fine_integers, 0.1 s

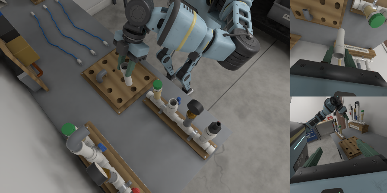R 392 -231 1147, 20 96 -18, 98 -20 -1, 110. L 605 243 1116, 44 5 -90, -9 100 0, 33. Base. Camera 754 592 1637, -24 -38 -89, -79 61 -5
39228,-23073,114733,-15046,-12165,-12529,11000,60467,24280,111574,-1257,26779,364,3276,0,0,0

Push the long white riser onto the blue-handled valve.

39233,-23062,114730,-15054,-12169,-12527,11000,58215,28609,113774,-1278,26791,393,0,-9,16,0
